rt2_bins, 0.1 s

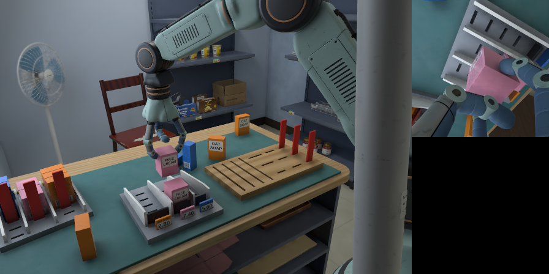R 493 210 1021, 1 0 -100, -99 11 -1, 50, tips 0 28 102, 31 17 148, -32 17 148. Base. Camera -195 536 1378, 76 -52 -40, -57 -82 -3

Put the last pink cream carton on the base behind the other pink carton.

0 128 129 124 127 128 130 192 128 128 128 128 128 128 128 128 128 128 128 128
